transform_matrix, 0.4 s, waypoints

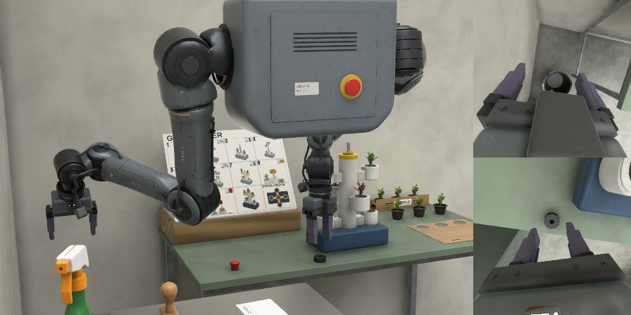R 378 -224 73, 0 0 -100, 34 -94 0, 50. L 448 459 151, 43 0 -90, 0 -100 0, 94. Base. Camera -1157 541 624, 93 -31 -18, -32 -95 -2
right matrix: 0.941 0.338 -0.005 0.378 0.338 -0.941 -0.004 -0.224 -0.006 0.002 -1.000 0.073; gripper: 0.050
left matrix: 0.901 0.002 0.434 0.448 0.001 -1.000 0.002 0.459 0.434 -0.001 -0.901 0.151; gripper: 0.094
base: 0.000 0.000 0.000

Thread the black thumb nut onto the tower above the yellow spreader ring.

right matrix: 0.941 0.337 0.002 0.377 0.337 -0.941 -0.004 -0.225 0.000 0.004 -1.000 0.013
left matrix: 0.901 0.002 0.433 0.448 0.001 -1.000 0.002 0.460 0.433 -0.001 -0.901 0.151
